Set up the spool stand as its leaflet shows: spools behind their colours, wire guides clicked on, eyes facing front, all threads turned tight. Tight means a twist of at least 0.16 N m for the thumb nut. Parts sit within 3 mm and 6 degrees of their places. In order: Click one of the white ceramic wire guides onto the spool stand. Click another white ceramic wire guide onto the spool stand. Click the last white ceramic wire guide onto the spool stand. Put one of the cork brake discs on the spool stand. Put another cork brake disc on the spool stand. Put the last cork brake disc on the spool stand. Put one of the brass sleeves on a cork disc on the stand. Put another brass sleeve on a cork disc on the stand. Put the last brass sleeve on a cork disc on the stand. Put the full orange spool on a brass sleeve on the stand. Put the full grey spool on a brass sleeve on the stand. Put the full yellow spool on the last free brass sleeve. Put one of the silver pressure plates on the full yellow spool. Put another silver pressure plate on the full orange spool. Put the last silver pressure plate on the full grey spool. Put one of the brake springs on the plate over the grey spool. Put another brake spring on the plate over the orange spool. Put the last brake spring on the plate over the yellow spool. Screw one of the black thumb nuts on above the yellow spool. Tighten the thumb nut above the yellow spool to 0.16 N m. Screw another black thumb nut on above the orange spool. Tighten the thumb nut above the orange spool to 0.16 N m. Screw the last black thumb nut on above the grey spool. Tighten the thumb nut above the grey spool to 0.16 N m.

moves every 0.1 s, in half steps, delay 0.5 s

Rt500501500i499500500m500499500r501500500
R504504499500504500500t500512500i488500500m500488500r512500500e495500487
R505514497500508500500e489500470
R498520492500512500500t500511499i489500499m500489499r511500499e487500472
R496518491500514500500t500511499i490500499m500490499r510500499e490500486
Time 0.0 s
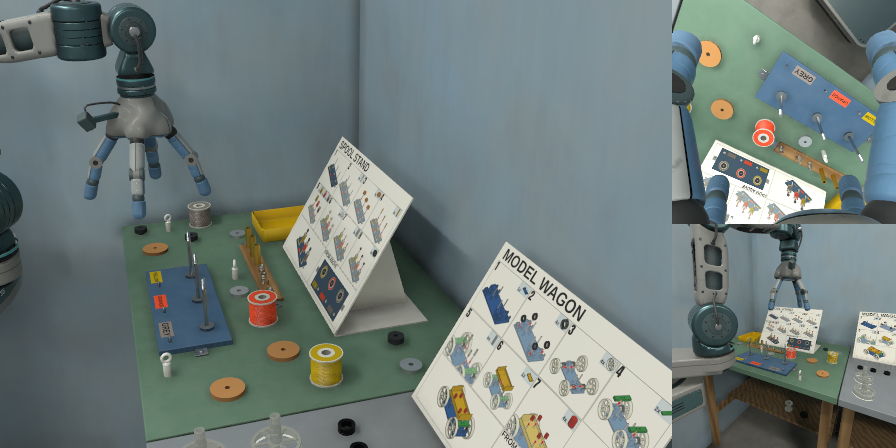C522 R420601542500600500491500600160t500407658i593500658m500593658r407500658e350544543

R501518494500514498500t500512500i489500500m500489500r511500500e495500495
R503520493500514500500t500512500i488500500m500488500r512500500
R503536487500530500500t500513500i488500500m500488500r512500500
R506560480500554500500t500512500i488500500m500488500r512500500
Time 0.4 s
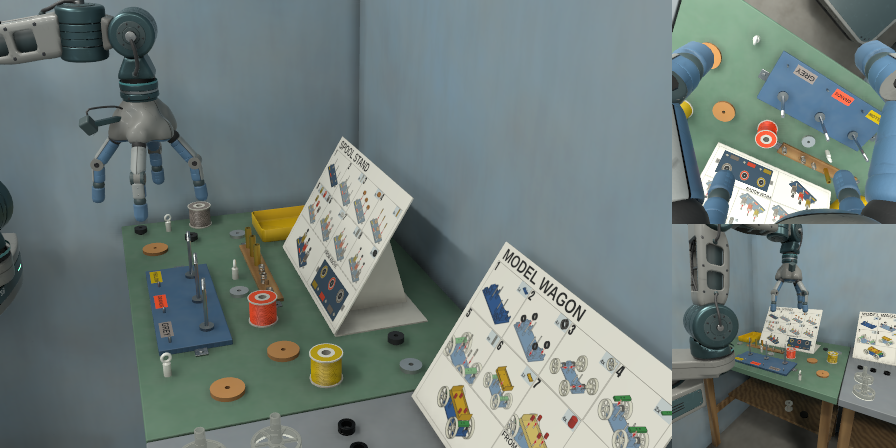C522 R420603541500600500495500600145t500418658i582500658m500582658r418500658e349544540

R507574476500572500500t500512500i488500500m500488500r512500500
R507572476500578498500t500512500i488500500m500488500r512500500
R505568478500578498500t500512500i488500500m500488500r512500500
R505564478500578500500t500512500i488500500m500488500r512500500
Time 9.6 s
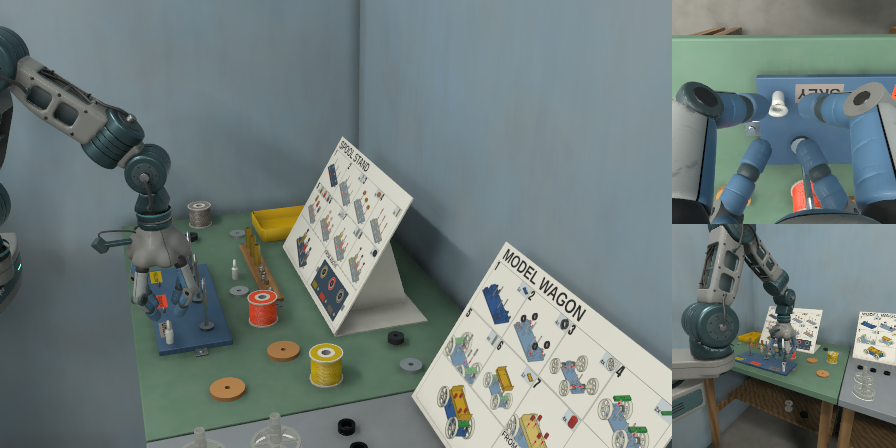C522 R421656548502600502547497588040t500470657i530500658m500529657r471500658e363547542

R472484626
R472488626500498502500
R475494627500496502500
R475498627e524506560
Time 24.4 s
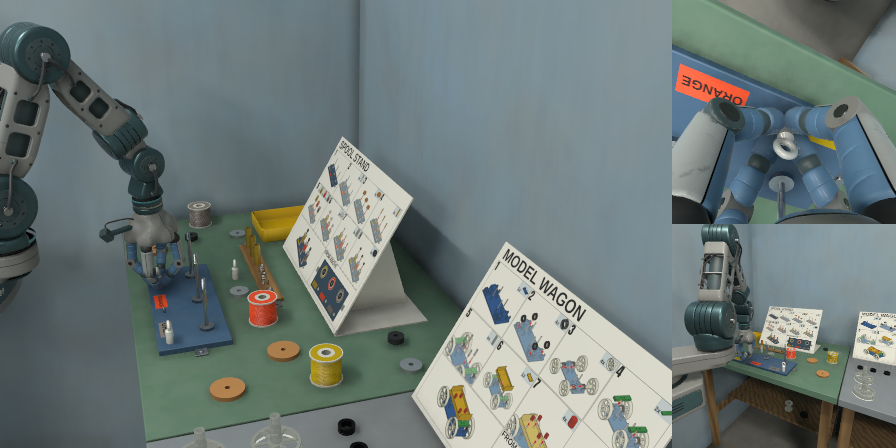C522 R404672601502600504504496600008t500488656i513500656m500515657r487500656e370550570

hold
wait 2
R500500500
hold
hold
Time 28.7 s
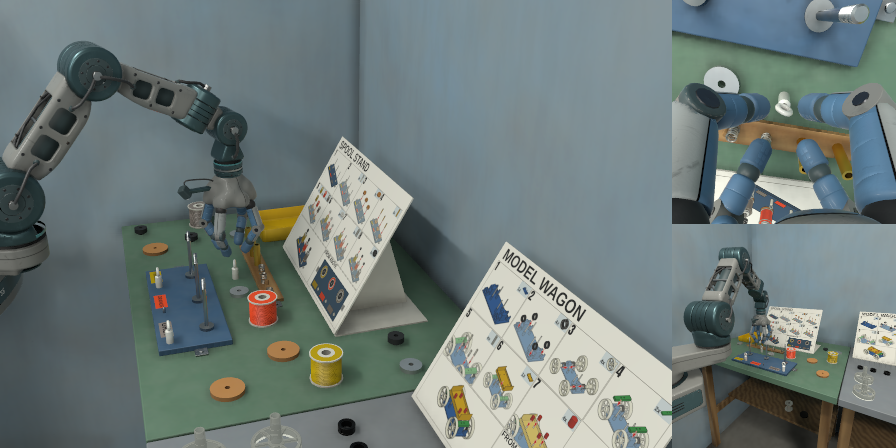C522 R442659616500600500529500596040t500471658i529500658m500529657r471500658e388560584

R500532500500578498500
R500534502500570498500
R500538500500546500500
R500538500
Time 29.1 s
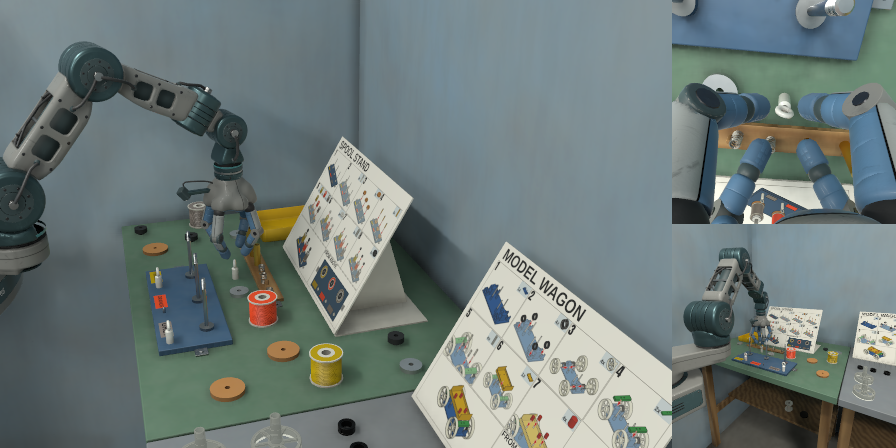C522 R442662616500600500543500590040t500471658i529500658m500529657r471500658e389560584

R500526498
hold
R500500500
hold
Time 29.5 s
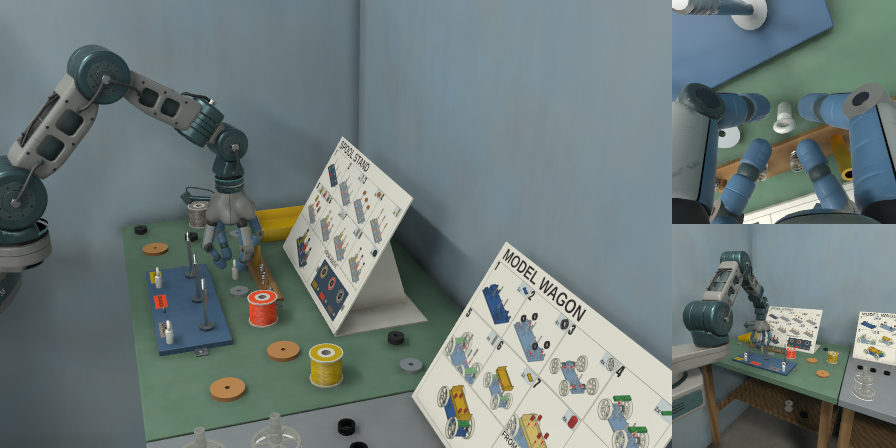C522 R443669617500600500584500554040t500471658i529500658m500529657r471500658e391562588

Rt500505500i495500500m500497500r504500500
Rt500513500i487500500m500488500r513500500
Rt500513500i487500500m500488500r513500500
Rt500509500i487500500m500488500r513500500
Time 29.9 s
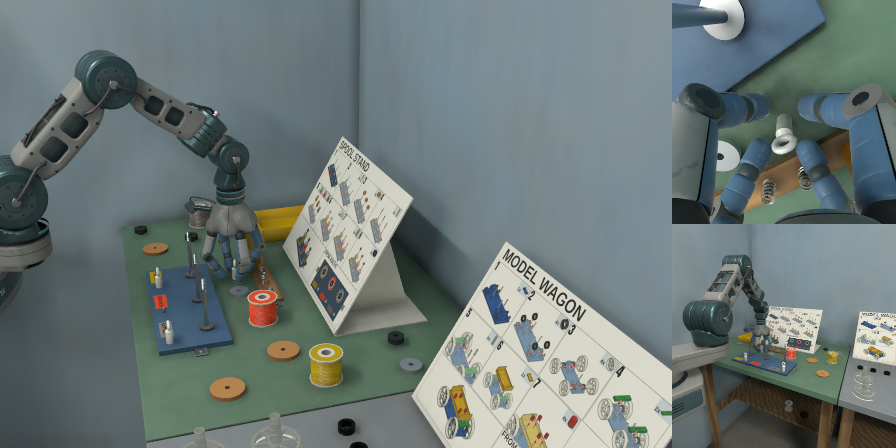C522 R442674617500600500588500547040t500471658i529500658m500529657r471500658e393565589

Rt500506499i493500499m500495500r507500499
Ri496500499m500495500r504500499
Rt500505498i492500496m500494497r508500496
Rt500510495i484500491m500486492r516500491
R500498500t500513493i479500488m500481489r521500488
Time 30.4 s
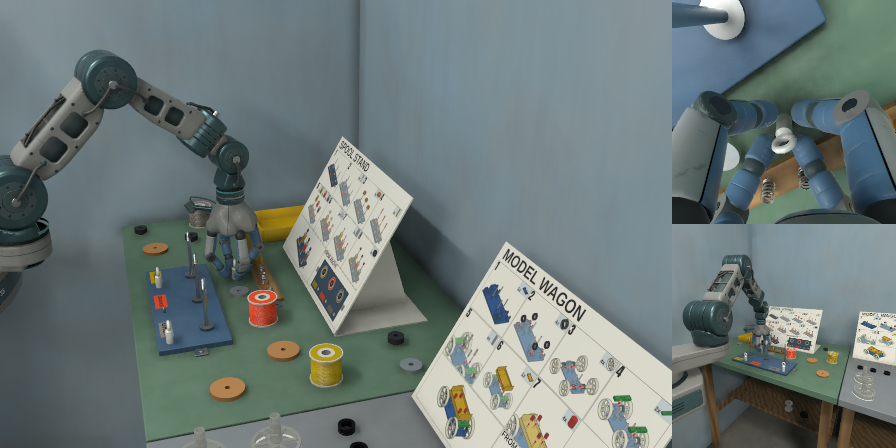C522 R443674617500600500588500548020t500482658i520500658m500521658r480500658e393565589

R496474499t500512493i481500489m500483490r519500489
R489442498i481500489m500483490r519500489
R472414486500496500500t500512493i480500488m500482489r520500488
R455398465500492500500t500513493i478500487m500480488r522500487
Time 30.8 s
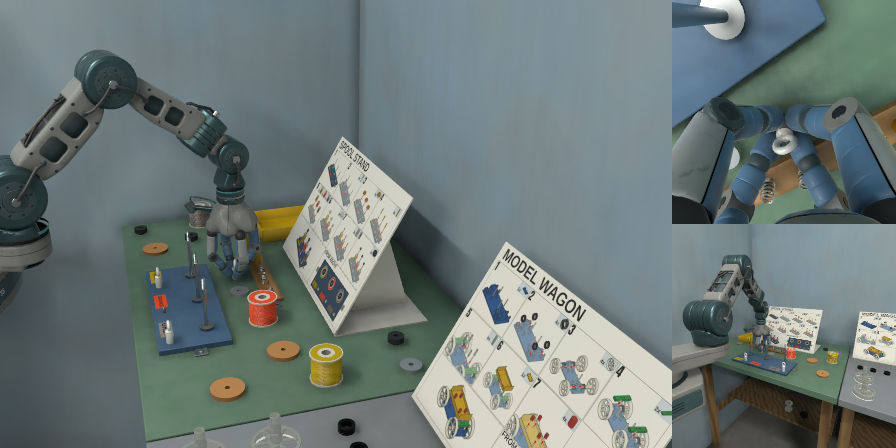C522 R443674617500600500588500548011t500486658i515500658m500516658r485500658e393565589

R441400442502488500500t500513492i478500486r522500486e421442426
R433412425500486500500e414450415
R424436411500486500500
R416460405500486502500
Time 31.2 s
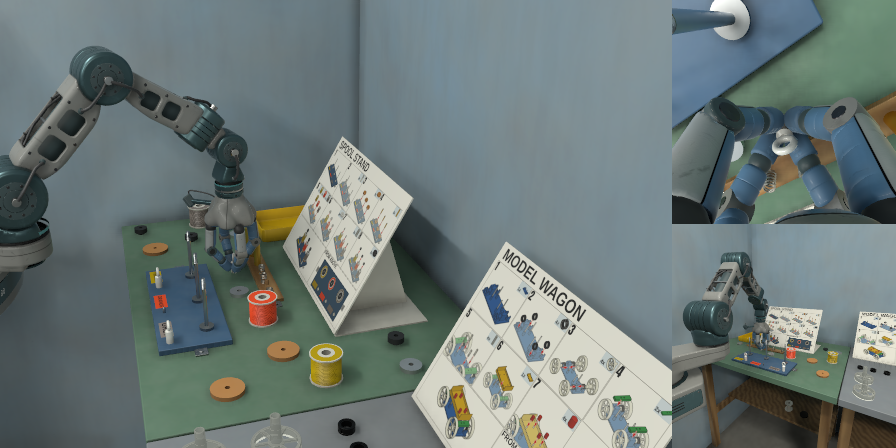C522 R442669617500600500588500548008t500487657i514500658m500514657r486500657e391562587

R413496403500486502500
R420530406499488502500
R445568416499488502500
R479592429500490502500
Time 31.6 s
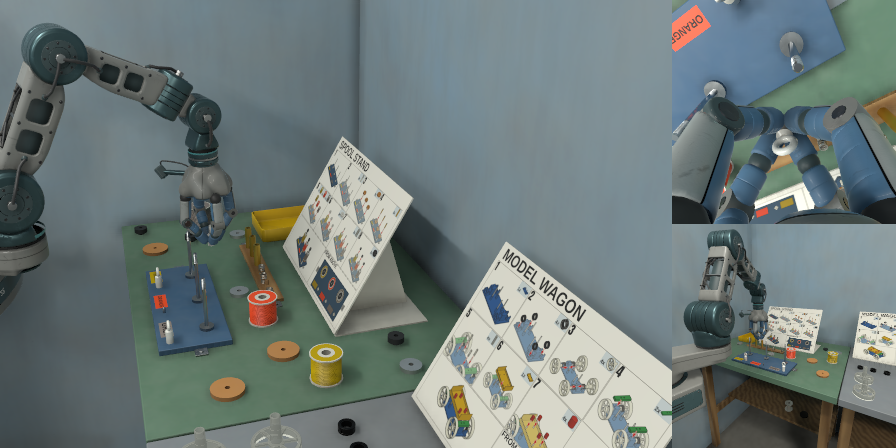C522 R430649606502600501584498554008t500487657i513500657m500514657r487500657e374550573

R506592447500494502500
R518574465500496500500
R515542484
R507514494
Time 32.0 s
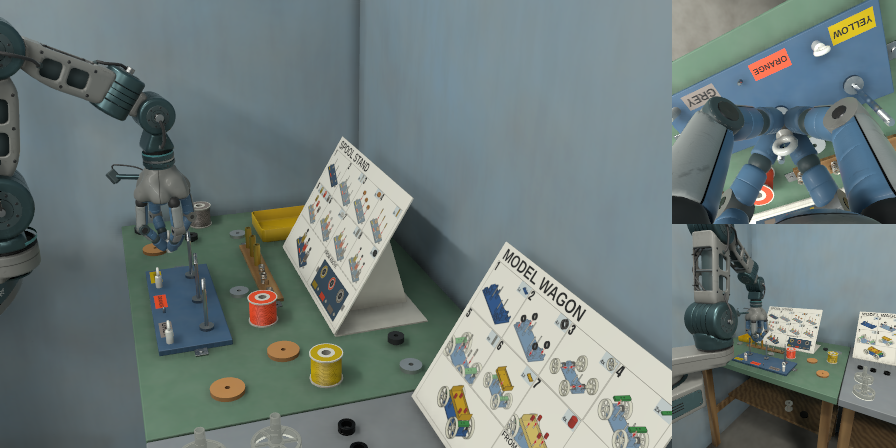C522 R413647586502600501578498562008t500487656i513500657m500514657r487500657e357545557

hold
hold
R500500500
R500504500
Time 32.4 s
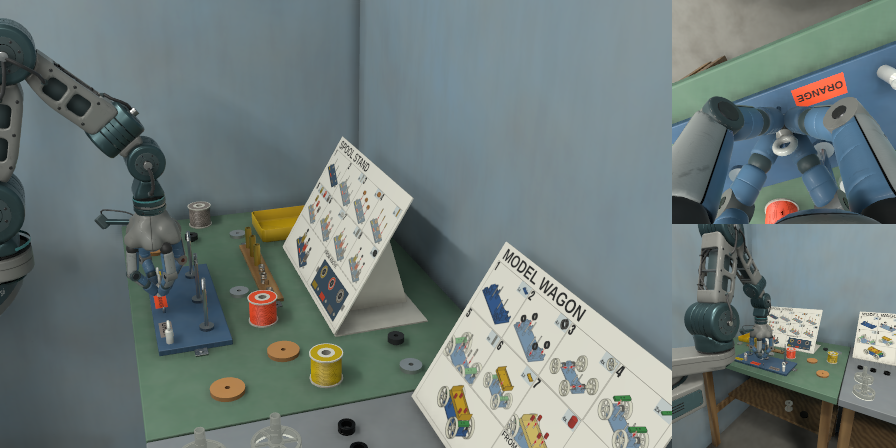C522 R412665574501600502575498566008t500487656i513500657m500514657r487500657e365547556

R498508499500498498500
R498512499
R500512500
R500512500
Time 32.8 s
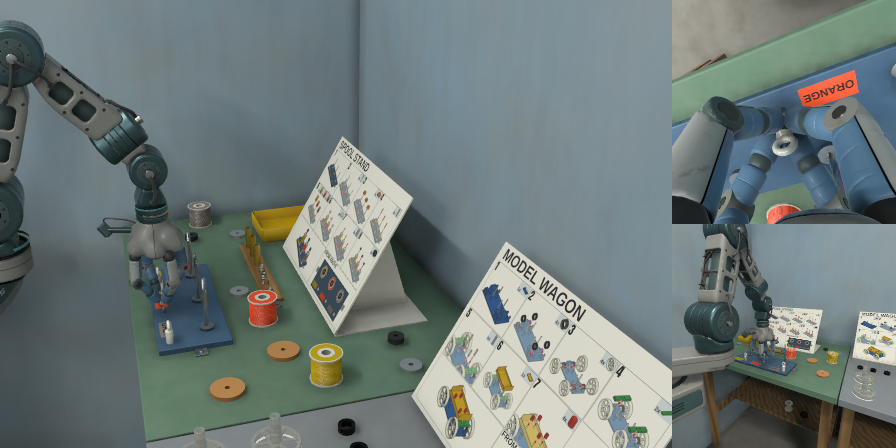C522 R413666574501600502575498566008t500487656i513500657m500514657r487500657e367547556

R500510500t500513493m500479487
R498510499
R500512500
R500512500
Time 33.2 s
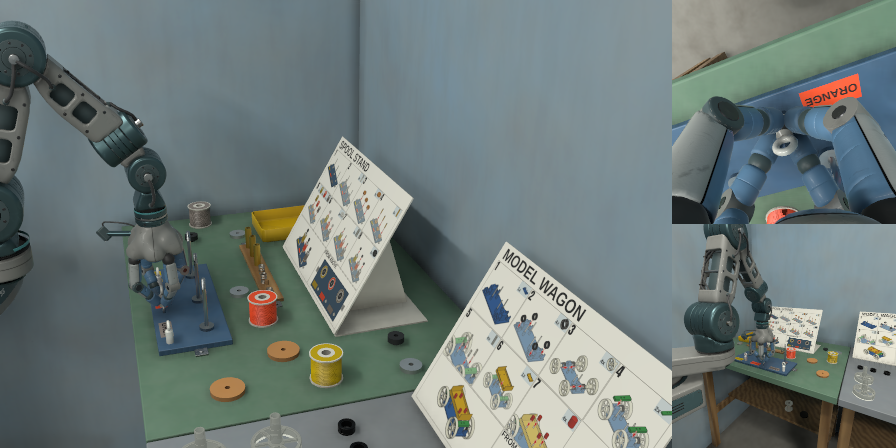C522 R413668573502600501574498567008t500487656i513500657m500514657r487500657e368547556

R500510500
R500512500
R500516500
hold
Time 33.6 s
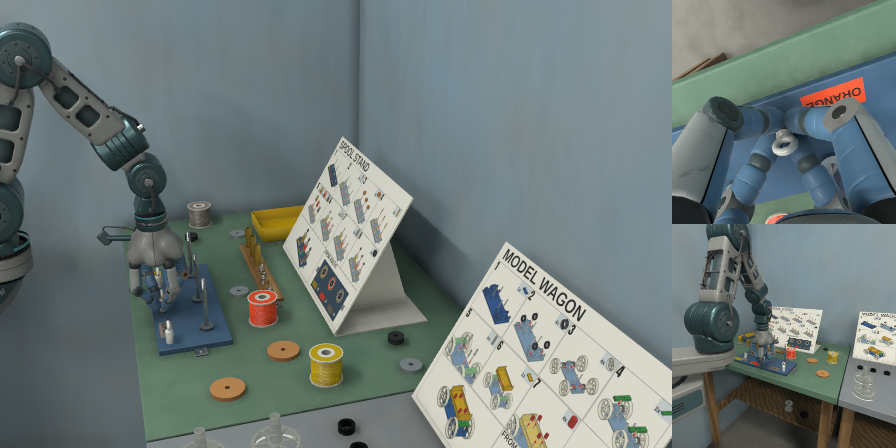C522 R413671573502600501574497567008t500487656i513500657m500514657r487500657e370548557

hold
R500508500
R500504500
R500500500
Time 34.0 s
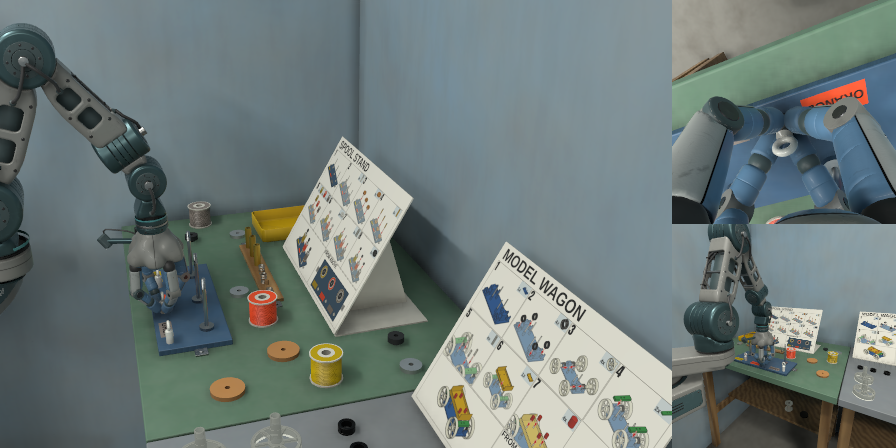C522 R413672573503600501574497567008t500487656i513500657m500514656r487500657e371549558

R500496500
R500496500
hold
hold
R500500500
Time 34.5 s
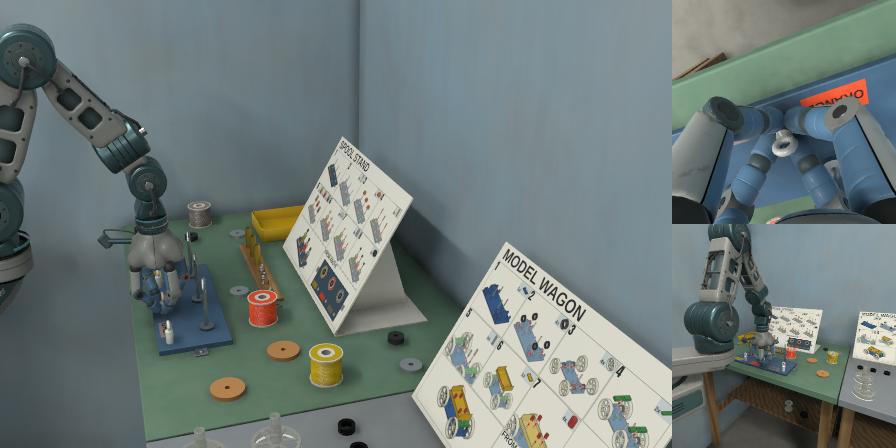C522 R413672573502600501574497567008t500487656i513500657m500514656r487500657e371549558

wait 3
R500498500t500508496i486500493m500488493r514500493
Rt500501499i498500499m500498499r502500499
R500496500t500498500i502500500m500502500r498500500
Rt500496500i504500500m500503500r496500500
Rt500492500i508500500m500507500r492500500
Rt500482500i518500499m500517500r483500499
Rt500485501i515500500m500515501r485500500
hold
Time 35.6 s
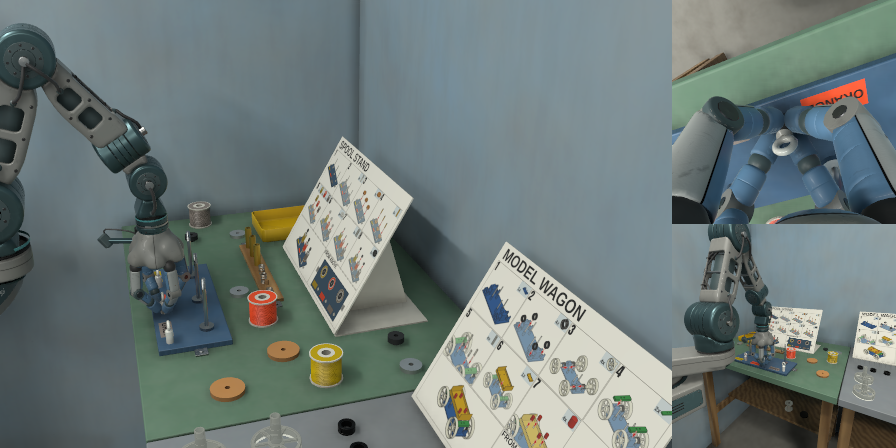C522 R413672573502600501574497567010t500486657i514500657m500515657r486500657e371549558

hold
hold
hold
hold
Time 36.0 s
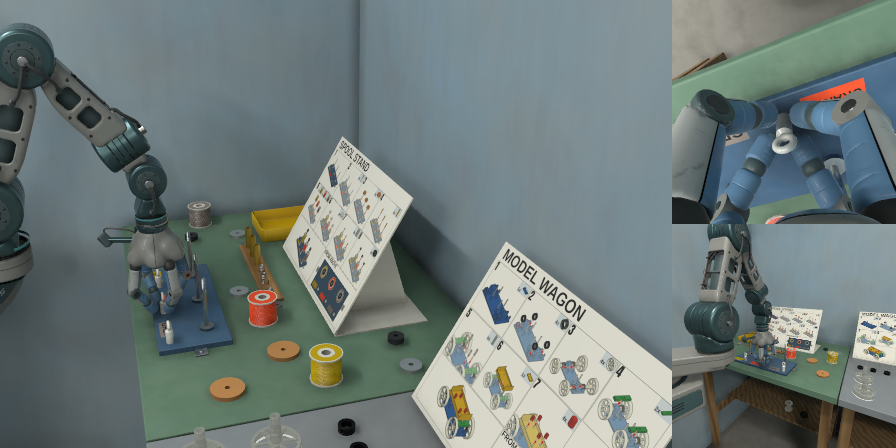C522 R413671573502600501574497567028t500476657i523500657m500523657r477500657e371548557

R500488500
R500458500
R503428495
R510406483498498500500
R524400463499494502500
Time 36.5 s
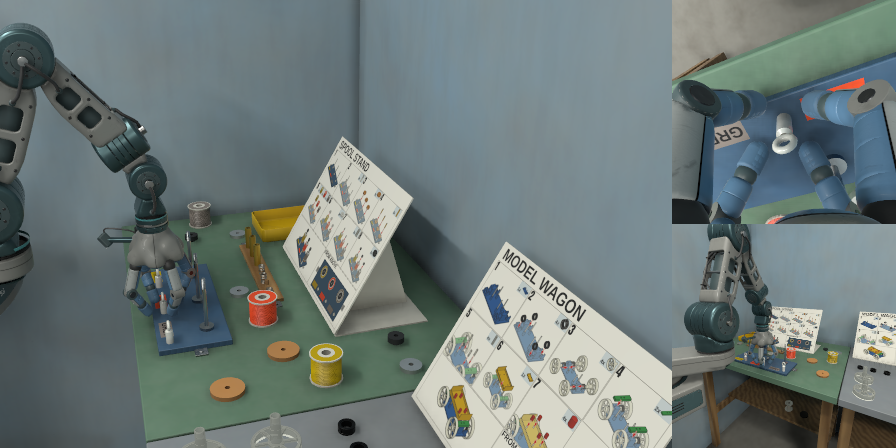C522 R413671573502600501574497567047t500467658i533500657m500533658r467500657e371548557

R543410437499488502500
R557430412500484502500
R566452398500482502500
R571478391498482500500
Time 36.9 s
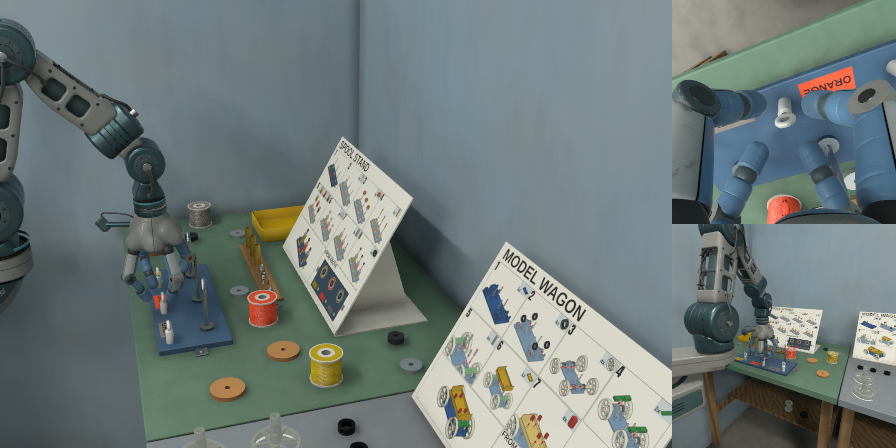C522 R413661573503600501574497567047t500467658i533500657m500533658r467500657e364546555

R573508390498480500500
R571530391498480500500
R571544391498482500500
R569550393498482499500
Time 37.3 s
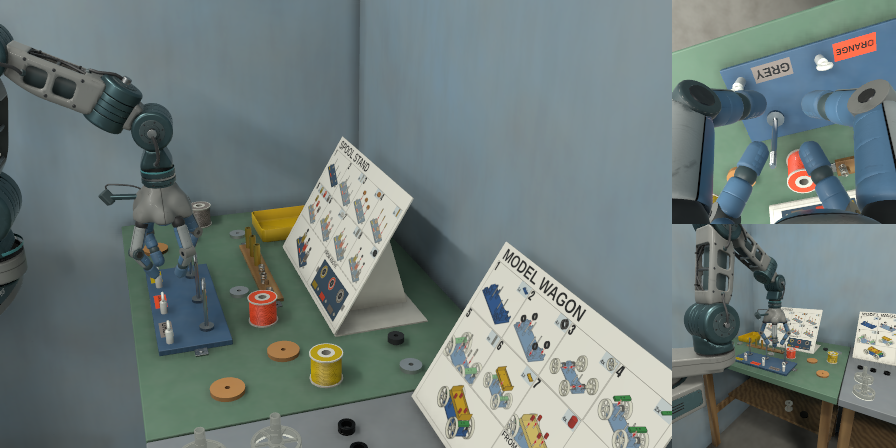C522 R423643559502600501568498574047t500467658i533500657m500533658r467500657e357545548

R568552396498484499500
R560554408498488499500
R544554432500492498500
R527544459
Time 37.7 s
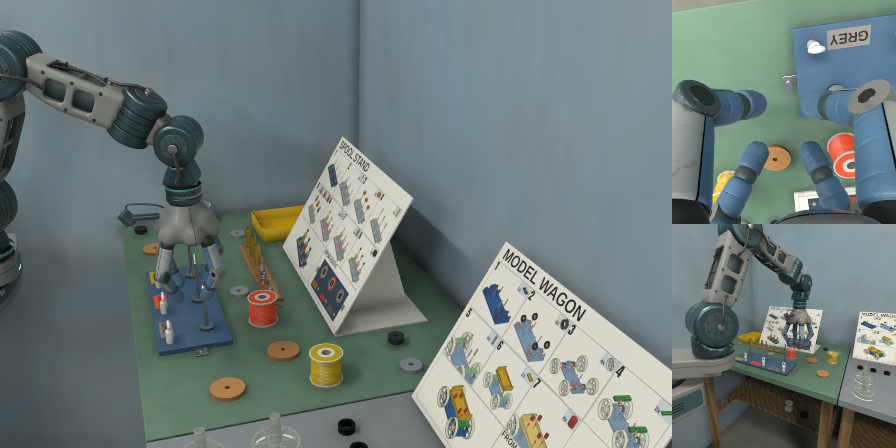C522 R437645536500600501556499583047t500467658i533500657m500533658r467500657e370549541

R512524481
R503508495498500499500
hold
hold
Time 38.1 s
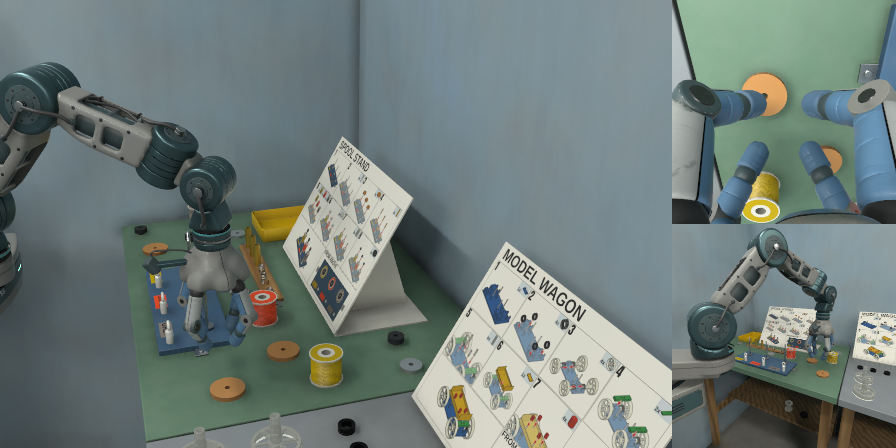C522 R450656516499600500547500588047t500467658i533500657m500533658r467500657e385560531

R500518500
R498538500
R498554500
R498558500
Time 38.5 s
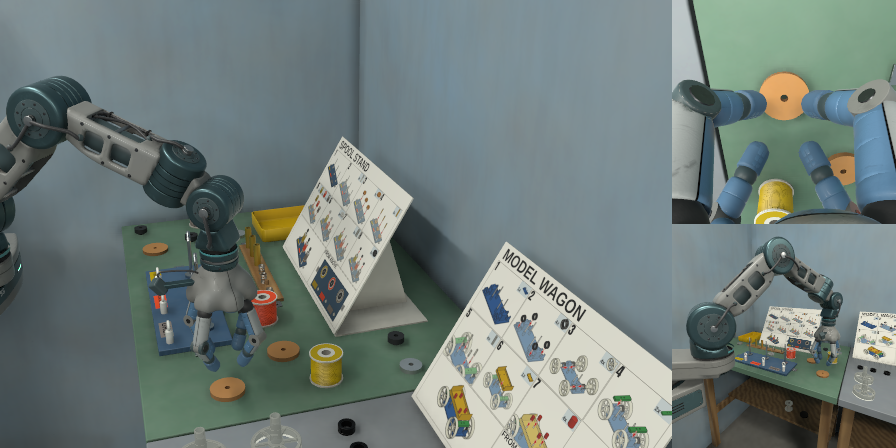C522 R453661512500600500546500589047t500467658i533500657m500533658r467500657e390565528

R498550500
R500536500
R500518500
hold
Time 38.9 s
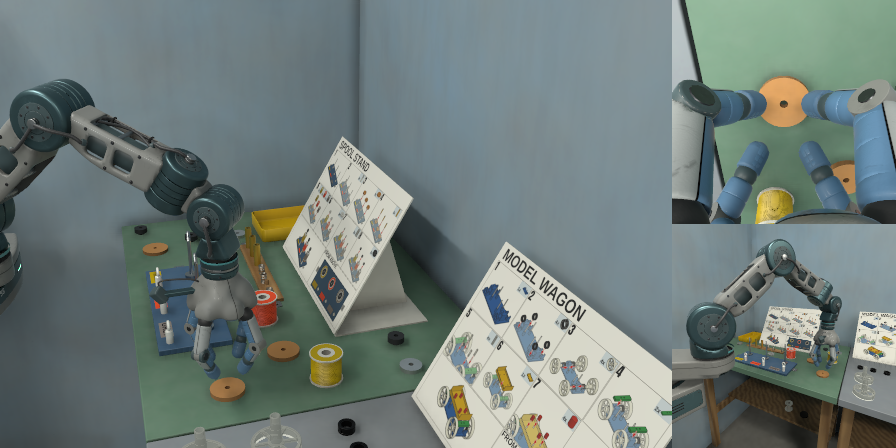C522 R453666512500600500546500589047t500467658i533500657m500533658r467500657e391566528

hold
Rt500502499i498500499m500497499r502500499
Rt500505498i492500498m500492497r507500498
Rt500506498m500491497r508500497
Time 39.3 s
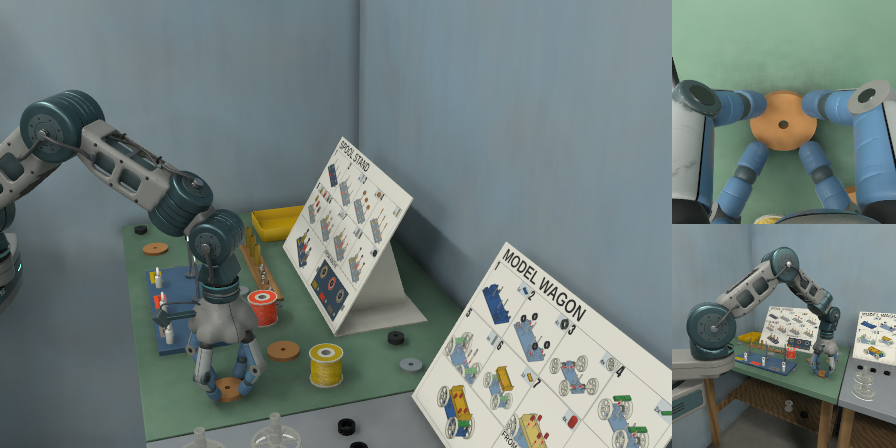C522 R452675512500600500547500589047t500467658i533500657m500533658r467500657e394570527

Ri493500498r507500498
Rt500504499i494500498m500494498r506500498
Ri493500498m500493498r507500498
R500498500t500505498i492500497m500492497r508500497
R497474505t500506498i491500497m500490497r509500497
R493446516i490500496m500489496r510500496
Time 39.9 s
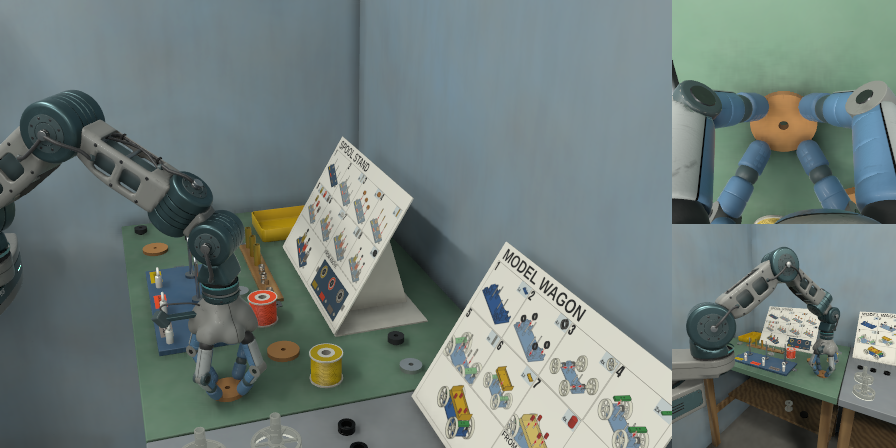C522 R452675512500600500547500589038t500471656i529500656m500528656r471500656e394570527

R484426547
R477420575
R470420591
R467420596
R465422597e444460540
R466426599
